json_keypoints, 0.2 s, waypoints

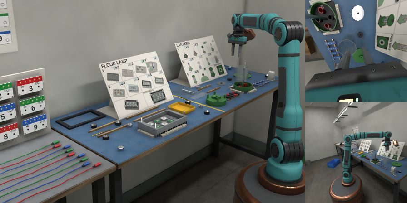R 614 -395 186, 0 1 -100, 100 4 0, 36. Base. Camera -501 1696 730, 62 -70 -36, -75 -66 1
{"arm": {"points": [614.1, -395.3, 306.3, 586.5, -395.8, 186.2, 642.5, -393.3, 186.4]}, "base": [0.0, 0.0, 0.000]}

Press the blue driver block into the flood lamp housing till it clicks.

{"arm": {"points": [651.5, -463.5, 294.0, 624.3, -454.9, 174.1, 677.7, -471.7, 173.8]}, "base": [0.0, -0.1, 0.000]}
